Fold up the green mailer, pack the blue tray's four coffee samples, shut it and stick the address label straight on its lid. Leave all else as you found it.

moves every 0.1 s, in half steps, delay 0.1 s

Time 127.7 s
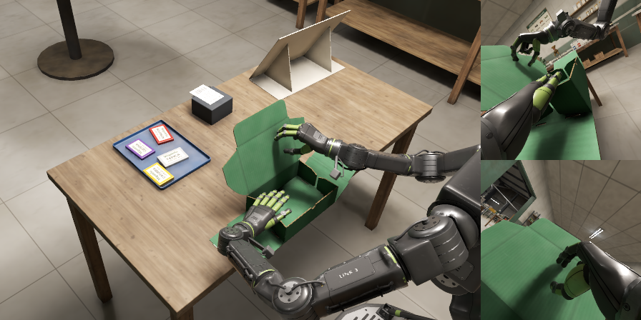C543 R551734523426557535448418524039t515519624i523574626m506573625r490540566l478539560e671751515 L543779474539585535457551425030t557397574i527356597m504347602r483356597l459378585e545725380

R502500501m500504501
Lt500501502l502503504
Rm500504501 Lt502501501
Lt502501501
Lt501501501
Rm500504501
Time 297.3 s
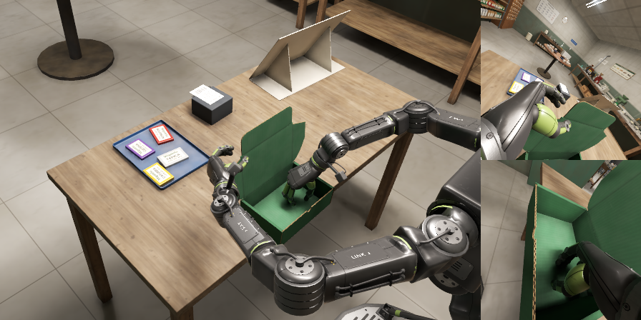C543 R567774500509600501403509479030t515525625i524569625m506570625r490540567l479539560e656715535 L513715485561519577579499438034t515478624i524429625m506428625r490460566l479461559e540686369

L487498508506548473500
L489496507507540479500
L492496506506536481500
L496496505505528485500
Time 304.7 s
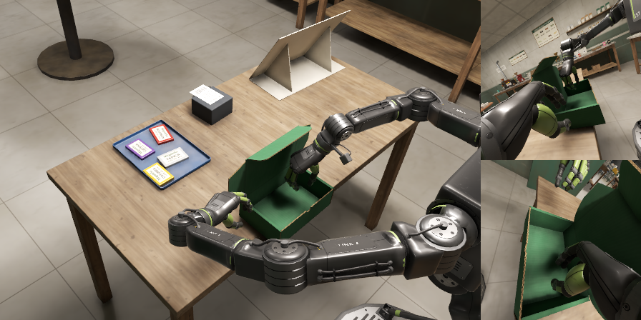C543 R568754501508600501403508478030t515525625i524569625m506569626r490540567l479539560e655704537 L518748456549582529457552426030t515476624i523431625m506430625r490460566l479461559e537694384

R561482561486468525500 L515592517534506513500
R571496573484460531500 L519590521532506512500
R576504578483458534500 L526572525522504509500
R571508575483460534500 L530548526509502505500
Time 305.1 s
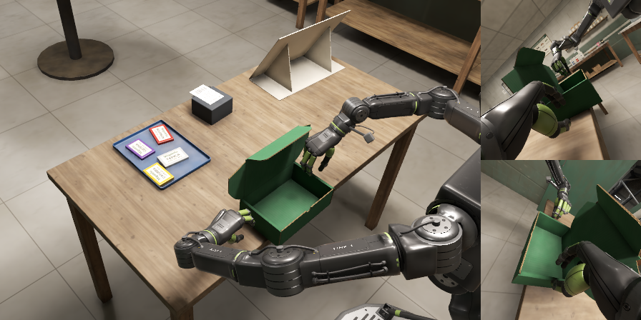C543 R580751513489599491412486454030t515525625i524569625m506569626r490540567l479539560e675708545 L522768460545577545449563442030t515476624i523431625m506430625r490460566l479461559e538708390

R556522555478472537500 L520522517
R537542535472482542500 L507506504
R521560519470492543500
R509568505468498540500
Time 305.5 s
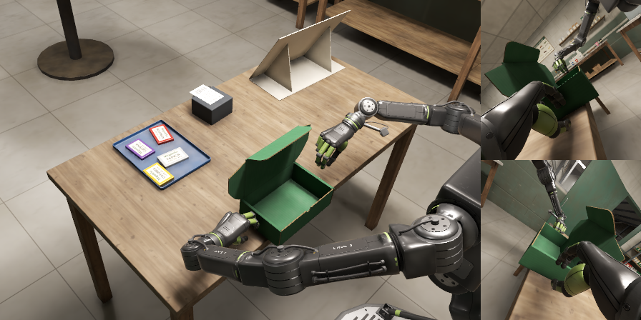C543 R589756524464589471431454444030t515525625i524569625m506569626r490540567l479539560e693722543 L525773463544577547448564444030t515476624i523431625m506430625r490460566l479461559e539712393

R492562487477500526500
R481550475488500513500e477542472
R485526481 L503498499
hold
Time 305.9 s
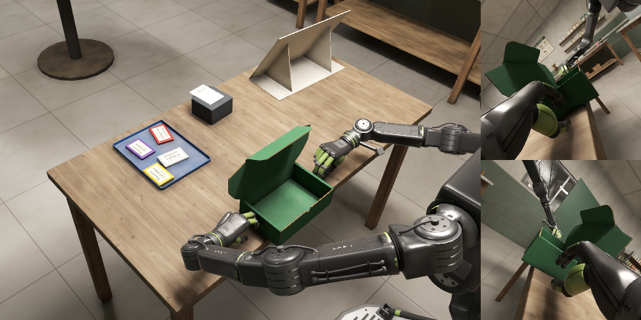C543 R586768521450576458441435452030t515525625i524569625m506569626r490540567l479539560e693737534 L525773463544577547448564444030t515476624i523431625m506430625r490460566l479461559e539712393

hold
R502498501
hold
R501498498
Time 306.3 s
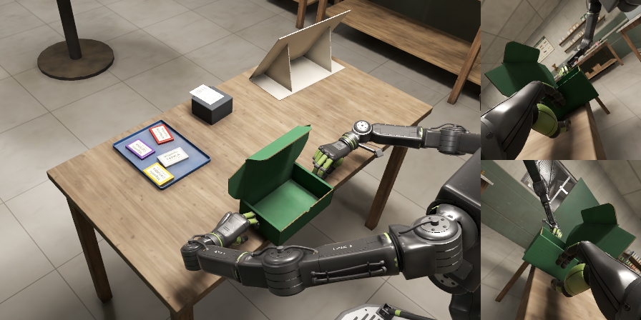C543 R586768521450576459441435452030t515525625i524569625m506569626r490540567l479539560e692738533 L525773463544577547448564444030t515476624i523431625m506430625r490460566l479461559e539712392

R497498495 L507498504
R495498490 L512496508
R493498489 L516496509
R493498489 L515496507
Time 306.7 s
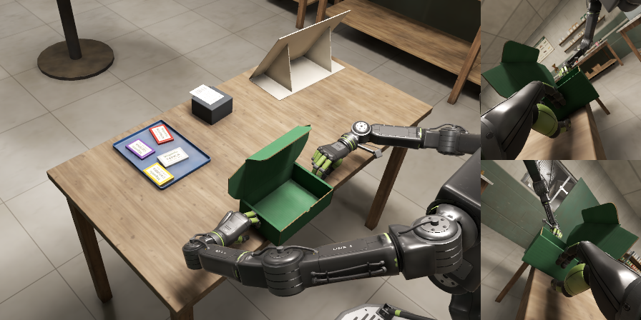C543 R585768520450576459441435452030t515525625i524569625m506569625r490540567l479539560e691738533 L526773464544577547448564444030t515476624i523431625m506431625r490460566l479461559e539712392

R494498492 L511498506m500498501e499494504
R499500497m500504501 L510500507
R507502513m500506501 L516500522m501494502
R513502531m500507502 L523500541m501493503
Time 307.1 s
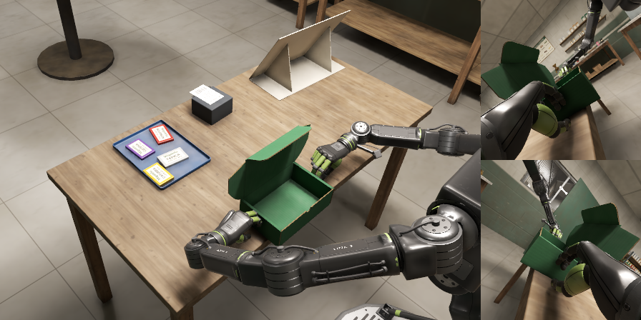C543 R584768520450576459441435453028t515525625i524569625m506565624r490540567l479539560e691738533 L527772465544577547448564443028t515476624i523431625m506435624r490460566l479461559e539711392

R521502546m500508502 L529500555m501492503
R524502556m500508502 L534500565m501491503
R527502561m500508502 L539500571500500500500
R528502565m500508502e488480513 L539500575m500491502
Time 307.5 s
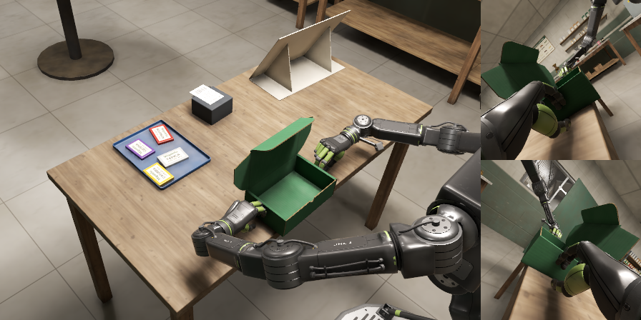C543 R589768531449576459441435453029t515525625i524569625m506567625r490540567l479539560e691737534 L532772476544577547448564444028t516476624i523431625m507434625r490460566l479461559e539712396

R530502566m501508502 L541500578m500490502
R530500566m501508502 L539500577
R527502561m501509502 L538500573m500489502
R524500556 L537498568
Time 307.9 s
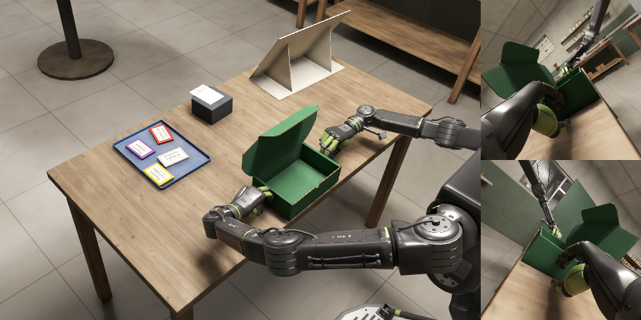C543 R595768547449575459441434453029t515525625i524569625m506568625r490540567l479539560e690734536 L538773492544576548449565444029t516476624i523431625m506433625r490460566l479461559e540714405

R519500546 L534498559m500489502
R514500536 L529498549
R507500517 L520498529
R500500500501496496500m500508502 L515498513m501489502
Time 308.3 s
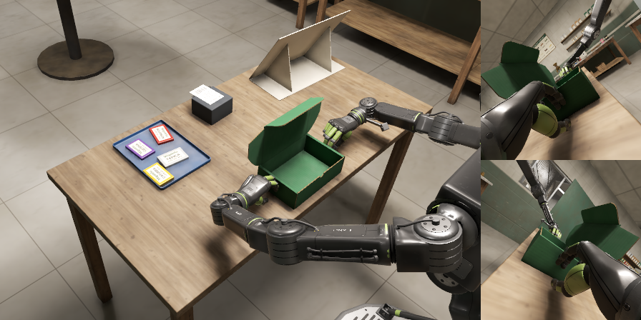C543 R600768557449575459441434453029t515525625i524569625m506569625r490540567l479539560e684730538 L542773502544576548449565443029t516476624i523431625m506432625r490460566l479461559e542715413

R496500492
R496500492503498499500 Lm501488502
hold
hold
Rm500509502
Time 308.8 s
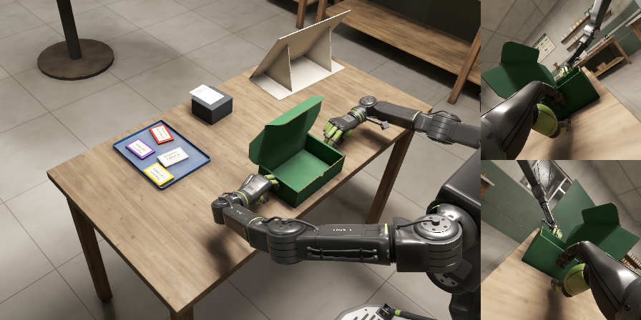C543 R600768558449576459441435452030t515525625i524569625m506569625r490540567l479539560e683729538 L543773503543576548449564443030t516476624i523431625m506432625r490460566l479461559e542715414

B506500500
B517500500
R492502493 Lm501488502 B528499500
B538499500
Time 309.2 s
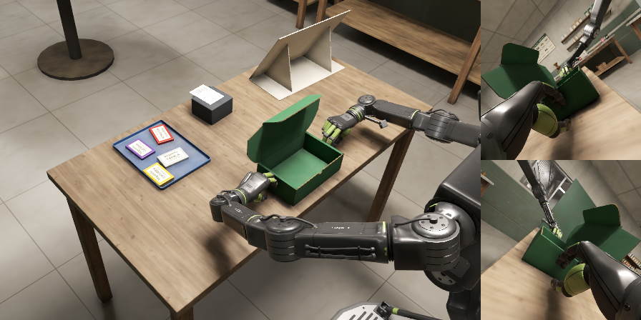C543 R598768561449576459441435452029t515525625i524569625m506569625r490540567l479539560e680729540 L540772505543576548448564444030t516476624i523431625m506431625r490460566l479461559e540715416

Rm501509502 B545499500
B548500500
Rm501509502 B548499500
Lm500488502 B546499500
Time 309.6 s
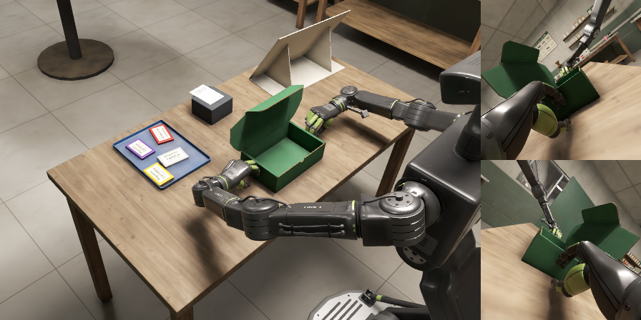C543 R586768574449576459441435453030t515525625i524569625m506569625r490540567l479539560e668729554 L528773519543576548449564443030t516476624i523431625m507431625r490460566l479461559e528715430

Lm500488503 B540499500
B531500500
Rm500509502 B521500500
hold
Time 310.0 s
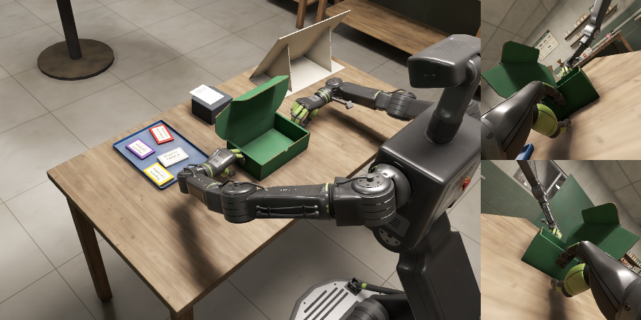C543 R573768588449576458441434453030t515525625i524569625m507569625r490540567l479539560e657729567 L515773533543576548449565443030t516476624i523431625m506430626r490460566l479461559e516715442

hold
Lm500490501
Rm500510502
L508500509
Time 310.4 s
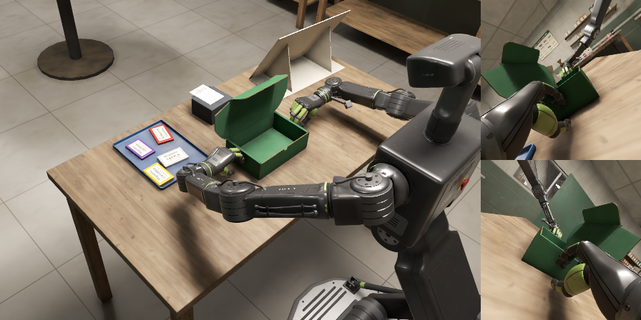C543 R573768588449576459441435452029t515525625i524569625m506568625r490540567l479539560e656730568 L515772532543576548449565444030t516476624i523431625m506430626r490460566l479461559e514715443

hold
Lm501490502
hold
hold
R513486492503504499500 L511482485497498501500m501489502
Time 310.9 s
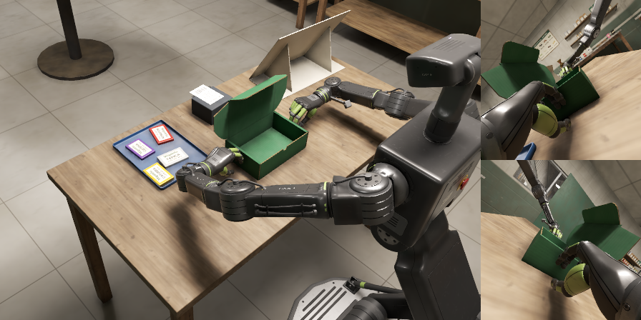C543 R572768588449576459441435452030t515525625i524569625m506569625r490540567l479539560e655729568 L515773533543576548449565443030t516476624i523431625m506431625r490460566l479461559e515715444

R535472490503508497500 L509464465498492499500
R555456486504516495500 L507438450499476489500
R565444487502522494500m500500499 L503420442500460481500m500501500
R575432496502524492500m500493499 L491416441499450483500m500508498
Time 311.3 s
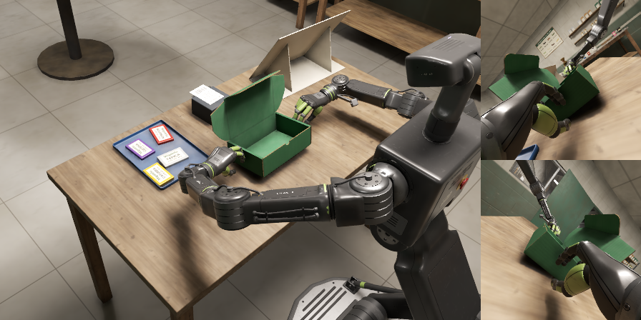C543 R579763587449578463436437455034t515525625i524569625m506578627r490540567l479539560e671730569 L516766527541575551456566438035t516476624i523431625m507421627r490460566l479461559e511710430

R580428506503524490500m500492499e614444498 L481422446497446491500m499509498
R582426511503524490500m500494499 L479428447496446499500
R582426513502524488500 L480432450496446507500
R582426511502524488500 L484436457493446510500m500501500
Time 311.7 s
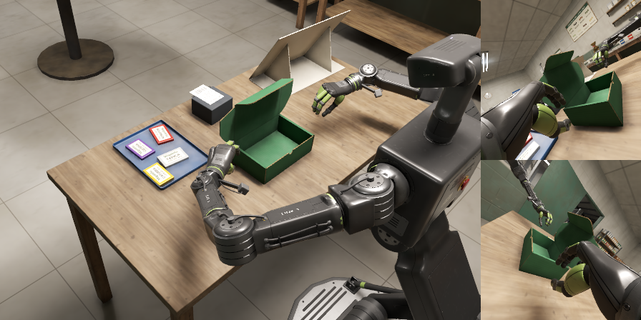C543 R595749587449582475425443467031t515524625i524569625m506570626r490540567l479539560e697719568 L512749516524574563488567426031t515476624i523431625m506430625r490460566l479461559e512701401

R581428511504524489500 L487436469491448510500
R574432511503522490500 L491438489485454502500
R568438511503520490500 L492444506479460493500e494472505
R568438511501522490500 L490444524473466487500e480474538
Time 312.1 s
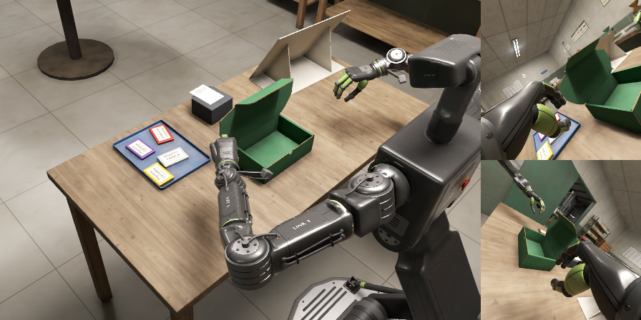C543 R613734590453587486415451480030t515524625i524569625m506570625r490540567l479539560e715700562 L507736510495579561515561422030t515476624i523431625m506431625r490460566l479461559e518696388

R576432511502524488500 L493448536464470482500
R580426513504524489500e546404441 L496448545458472480500
R581424511504524489500e541432437 L495450549454474479500
R581424511504524489500e539458437 L494454553450476478500
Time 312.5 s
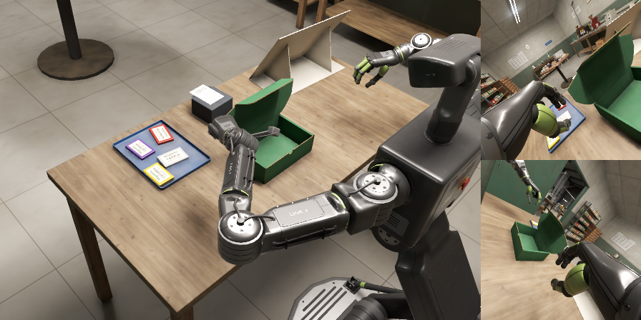C543 R626722592458591494410458493030t515524625i524569625m506570625r490540567l479539560e726678552 L505726515493590542537542417030t516476624i523431625m506431625r490460566l479461559e512689400

R581428511502524486500e533472441 L494456553450478478500
R563444507501518490500e524488457 L498466541463484484500
R530472503 L501482517482492492500
R505492497501502498500
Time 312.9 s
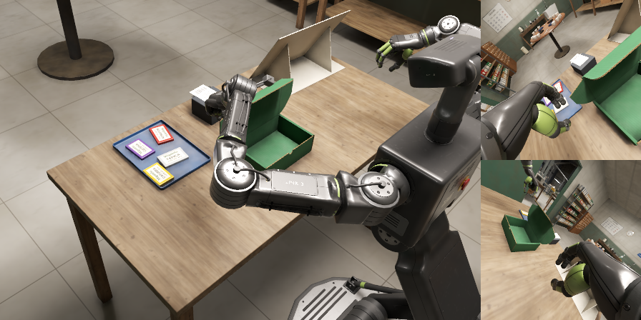C543 R645706596466594504407466510030t515524625i524569625m506570625r490540567l479539560e734671539 L505716526505600505556502417030t516476624i523431625m506431625r490460566l479461559e509678426

L497498495
hold
hold
hold
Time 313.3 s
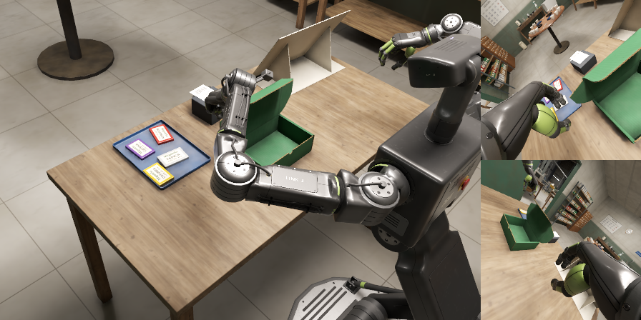C543 R646705595467594504406467511030t515524625i524569625m506570625r490540567l479539560e734671539 L505715526506600503557499418030t516476624i523431625m506431625r490460566l479461559e509677428

hold
L499498496
hold
hold
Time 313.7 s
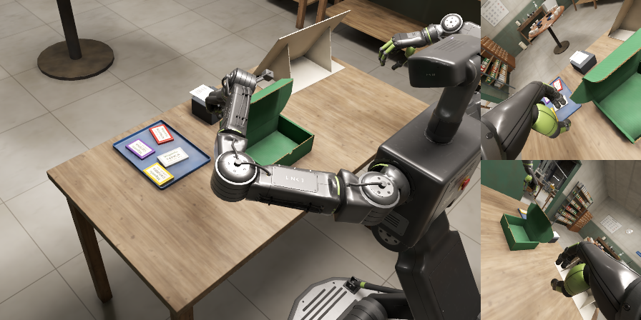C543 R646705596467594504406467511030t515524625i524569625m506570625r490540567l479539560e734671539 L505715527505600503557499418030t516476624i523431625m506431625r490460566l479461559e509677428

hold
hold
B507504500
B518510500
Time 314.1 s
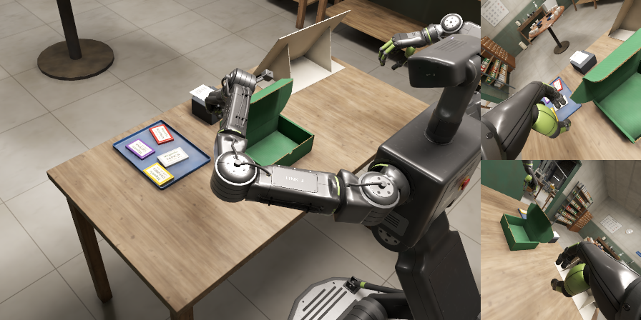C543 R646705596467594504406467511030t515524625i524569625m506570625r490540567l479539560e734671539 L505715526505600503557500418030t516476624i523431625m506431625r490460566l479461559e509677428

L492502500 B531518501
B541524501
B548527501
B552529501
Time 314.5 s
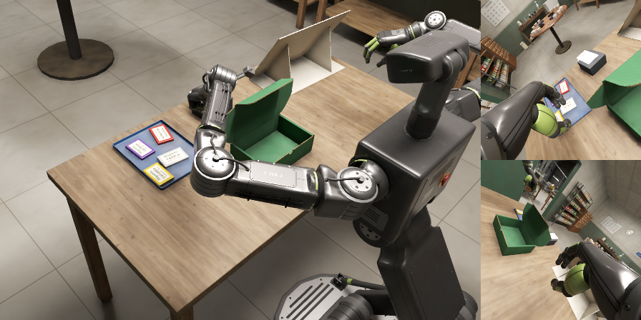C543 R633705599467594504406466510030t515524625i524569625m506570625r490540567l479539560e721671543 L492715530505600503557500418030t516476624i523431625m506431625r490460566l479461559e496677431

B551529501
B546526501
B537521501
B526515500
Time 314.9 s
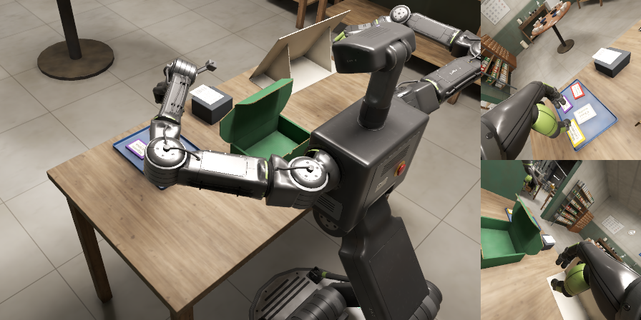C543 R605705608467594504406467510030t515524625i524569625m506570625r490540567l479539560e697671551 L464716538506600503557499418030t516476624i523431625m506431625r490460566l479461559e472677438

B513507500
hold
hold
hold
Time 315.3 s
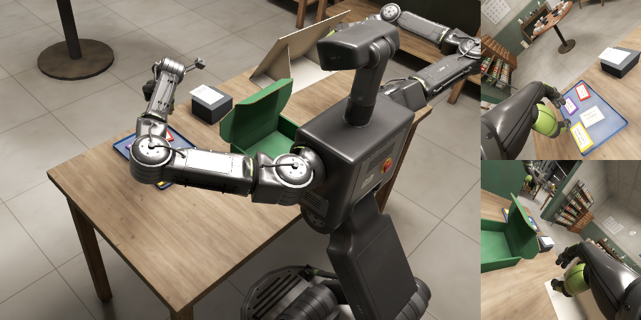C543 R599705609467594504406467510030t515524625i524569625m506570625r490540567l479539560e689671552 L459715539506600503558499418030t516476624i523431625m506431625r490460566l479461559e464677440

hold
hold
hold
hold
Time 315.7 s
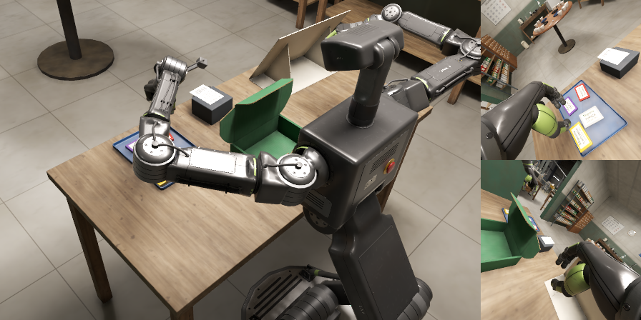C543 R600705609467594504406467510030t515524625i524569625m506570625r490540567l479539560e689671553 L459715539505600503558499418030t516476624i523431625m506431625r490460566l479461559e465677441

hold
hold
hold
R499502497 L499504497
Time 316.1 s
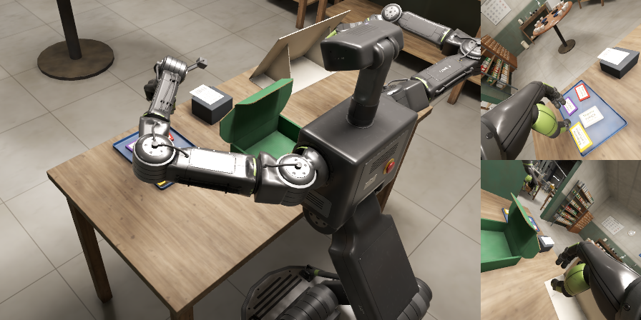C543 R600705609467594504406467510030t515524625i524569625m506570625r490540567l479539560e689671553 L460715539505600503558500418030t516476624i523431625m506431625r490460566l479461559e465677441

R499512497e500514500 L499514497e500514500
R499526497e500530500 L499526497e500530500
R501538496e500542500 L501538496e500542500
R501546496e500544500 L501546496e500546500
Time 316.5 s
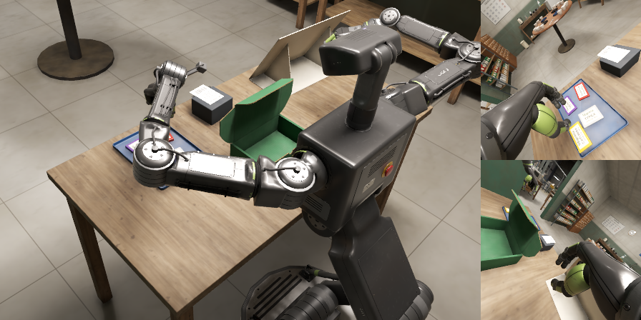C543 R600710609467594504406467510030t515524625i524569625m506570625r490540567l479539560e689674553 L459720539505600503558499418030t516476624i523431625m506431625r490460566l479461559e465680441

R501550496e500546500 L501550496e500548500
R499546497e500546500 L499548497e500546500
R499542497e500546500 L499546497e500546500
R499544497e500546500 L499544497e500546500
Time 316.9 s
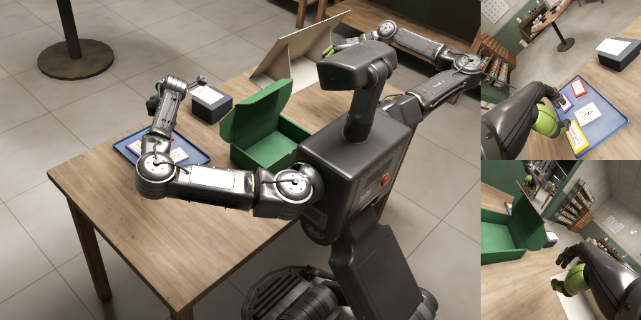C543 R600721609467594504406467510030t515524625i524569625m506570625r490540567l479539560e689684553 L460731539505600503558500418030t516476624i523431625m506431625r490460566l479461559e465691441

R501544496e500546500 L501544498e500546500
R501540496e500544500 L501542498e500544500
R501538498e500542500 L501540498e500542500
R499536497e500540500 L499538497e500540500
